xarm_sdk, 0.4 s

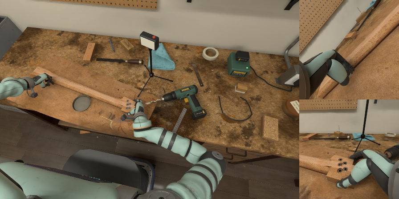R 412 -24 25, 20 68 -71, 96 -27 0, 67, tips 11 -1 105, 18 78 106, 3 79 105. L 477 478 16, 21 -4 -98, -96 17 -21, 0, tips 18 -37 67, 15 -40 104, 5 -37 63. Base. Camera 119 -211 750, 44 12 -89, 20 -98 -4
right.set_servo_cartesian([412.0, -23.7, 24.6, 179.7, -44.7, 74.3])
right.set_gripper_position(703)
right.move_thumb(11.1, -0.7, 104.6)
right.move_index(18.4, 78.3, 105.7)
right.move_middle(2.7, 78.8, 105.5)
left.set_servo_cartesian([477.3, 478.3, 16.1, -167.8, -0.1, -100.2])
left.set_gripper_position(0)
left.move_thumb(17.8, -37.0, 67.5)
left.move_index(14.5, -39.6, 104.4)
left.move_middle(5.2, -36.7, 62.6)
base.move(0.0, 0.0, 0.0)

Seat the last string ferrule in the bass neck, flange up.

right.set_servo_cartesian([398.9, -22.7, 23.9, 179.3, -44.7, 71.8])
right.set_gripper_position(545)
right.move_thumb(13.6, 27.4, 103.7)
right.move_index(18.5, 59.6, 105.6)
right.move_middle(2.6, 68.2, 104.6)
left.set_servo_cartesian([489.0, 479.2, 16.5, -167.7, 0.0, -100.2])
left.move_thumb(18.2, -37.4, 67.1)
left.move_index(14.2, -40.3, 104.9)
left.move_middle(5.4, -37.0, 63.1)
base.move(0.0, -0.1, 0.0)
